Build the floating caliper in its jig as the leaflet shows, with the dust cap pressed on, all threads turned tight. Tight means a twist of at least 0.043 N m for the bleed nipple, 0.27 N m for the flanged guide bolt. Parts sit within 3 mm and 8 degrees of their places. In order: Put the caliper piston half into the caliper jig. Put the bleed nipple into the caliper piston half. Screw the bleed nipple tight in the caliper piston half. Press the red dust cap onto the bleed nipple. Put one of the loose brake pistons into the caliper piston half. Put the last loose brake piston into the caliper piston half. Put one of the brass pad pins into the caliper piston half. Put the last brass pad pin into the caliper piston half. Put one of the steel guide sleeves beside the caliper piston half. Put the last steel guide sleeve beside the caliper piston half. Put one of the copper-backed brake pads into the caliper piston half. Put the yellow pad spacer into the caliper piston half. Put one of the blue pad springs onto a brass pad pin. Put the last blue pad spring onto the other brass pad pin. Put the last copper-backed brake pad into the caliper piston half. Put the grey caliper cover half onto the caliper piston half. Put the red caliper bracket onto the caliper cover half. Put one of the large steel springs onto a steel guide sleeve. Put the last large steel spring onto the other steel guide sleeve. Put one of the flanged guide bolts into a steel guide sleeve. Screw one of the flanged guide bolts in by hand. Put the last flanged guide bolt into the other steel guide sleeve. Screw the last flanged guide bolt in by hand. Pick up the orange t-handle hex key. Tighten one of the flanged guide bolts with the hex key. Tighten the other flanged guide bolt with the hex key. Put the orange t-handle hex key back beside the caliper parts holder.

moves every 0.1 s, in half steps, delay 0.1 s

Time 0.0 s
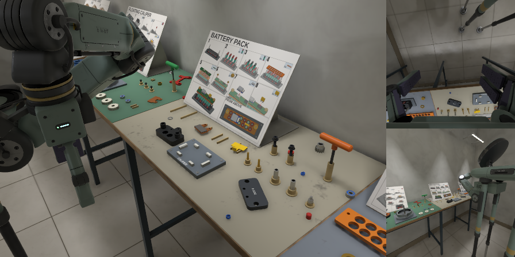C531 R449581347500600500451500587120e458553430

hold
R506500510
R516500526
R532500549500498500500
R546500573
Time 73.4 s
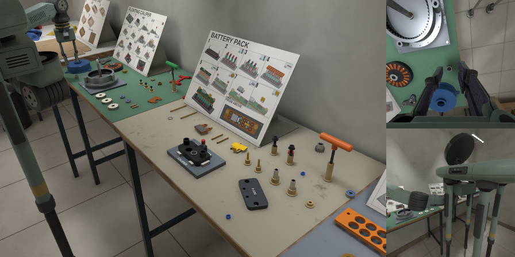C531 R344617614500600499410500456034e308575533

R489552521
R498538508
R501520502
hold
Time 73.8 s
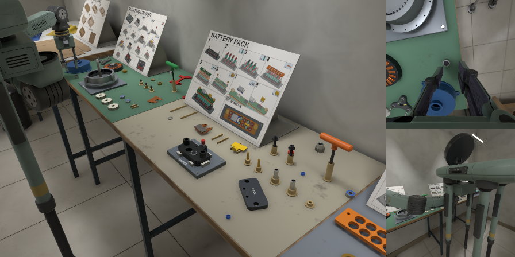C531 R340627619500600500410500456034e308580535

hold
hold
R508508502
R515520502
R517528501
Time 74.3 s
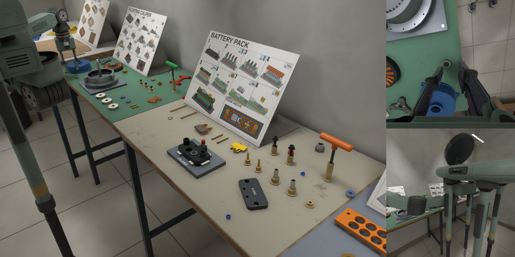C531 R341629619500600500410500456034e308581536

R513530502
R507526500
R504520500
R500510500
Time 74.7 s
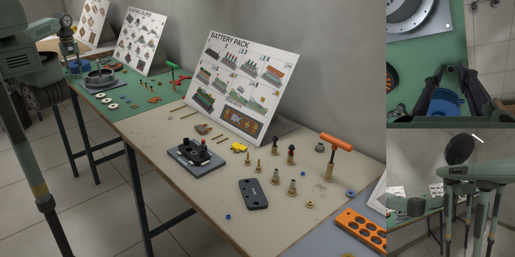C531 R344635619500600500410500456034e308584537

hold
hold
R500500500500500500479
hold
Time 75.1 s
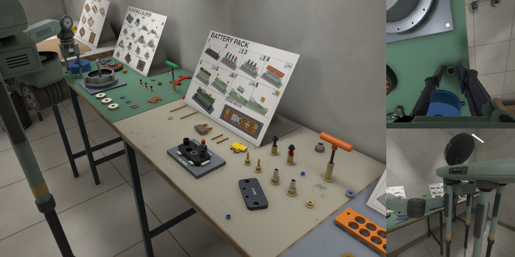C531 R344636619500600500410500456034e308584536

hold
hold
hold
hold
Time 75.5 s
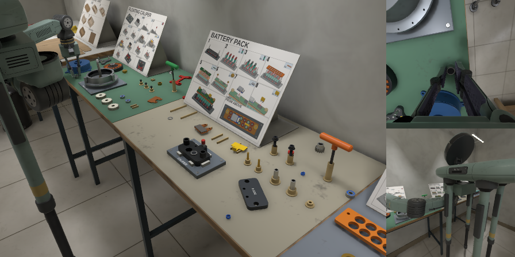C531 R344636619500600500410500456018e308585536

hold
R500500500500500500492
hold
hold
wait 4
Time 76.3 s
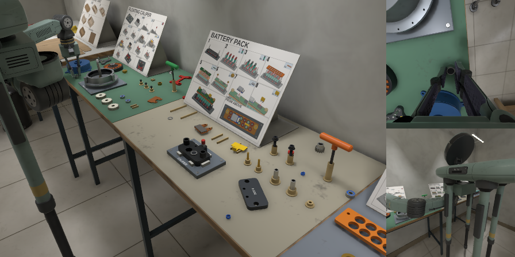C531 R344636619500600500410500456018e308585536

hold
R500484500
R500464500
R500442500
R502428499
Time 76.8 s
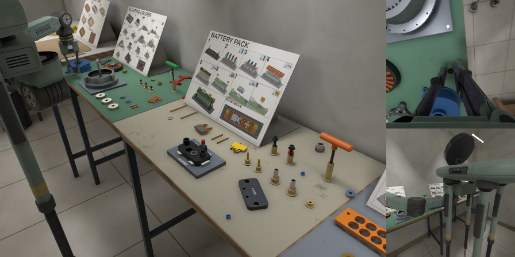C531 R344631619500600500410500456018e308583536

R500426500
R500436500
R500452500
R500472500
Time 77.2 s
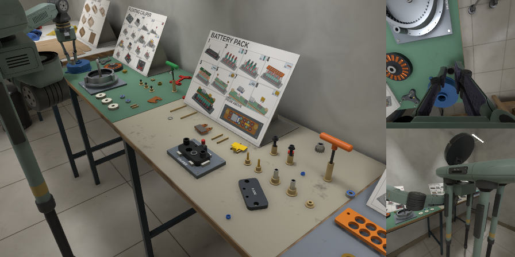C531 R344617619500600500410500456018e310575537

R501486502
hold
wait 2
B500499500
B500496500
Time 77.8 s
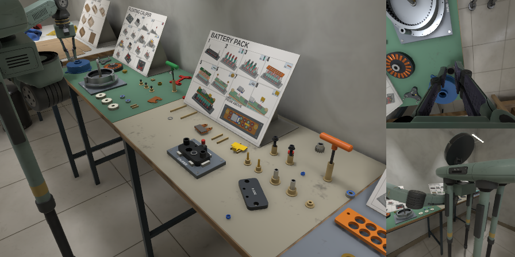C531 R344614619500600500410500456018e311573537

B500493500
B500489500
B500485500
B500481500
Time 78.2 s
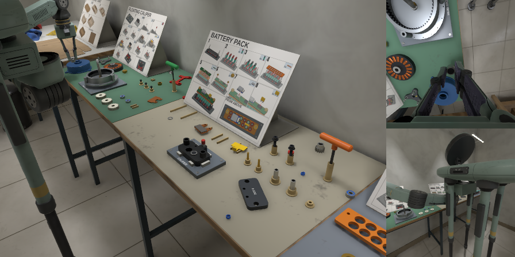C531 R345614617500600500410500456018e313574535

B500477500
B500474500
B500472501
B500468501
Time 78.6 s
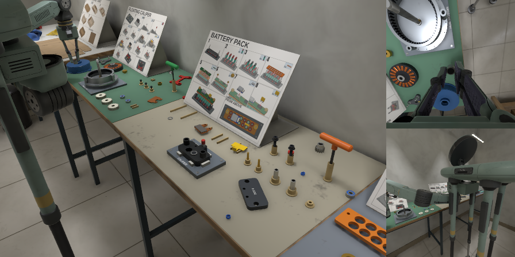C531 R351614609500600500410500456018e318574527

B500465500
B500463500
B499461500
B499460501
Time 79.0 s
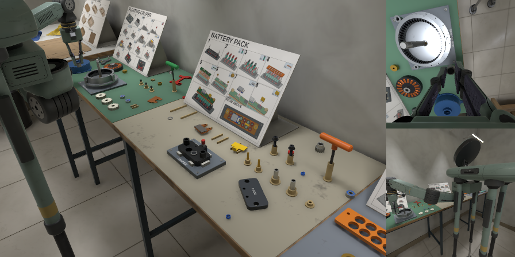C531 R359614597500600500410500456018e327574515

B500458501
B500457500
B500455500
B500454500
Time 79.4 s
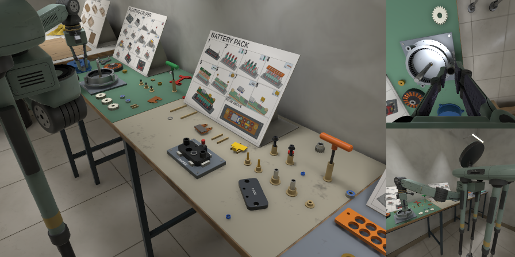C531 R369614583500600500410500456018e337574501

B500454501
B500455501
B500456500
B500456500
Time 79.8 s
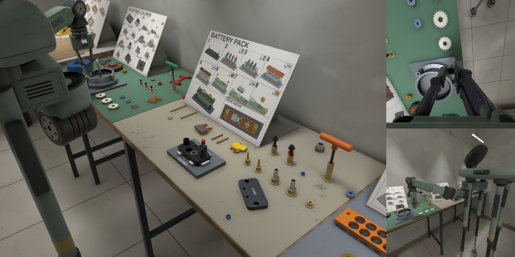C531 R381614567500600500410500456018e349574485

B500457500
B500458501
B499461501
B499463500
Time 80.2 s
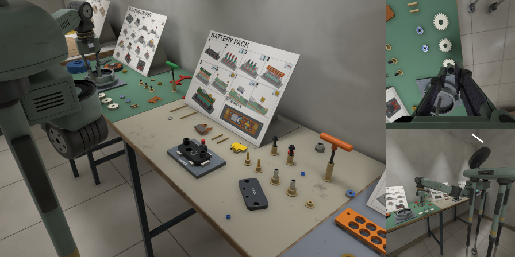C531 R392614552500600500410500455018e359574470

B500465500
B500468500
B500470501
B500473500
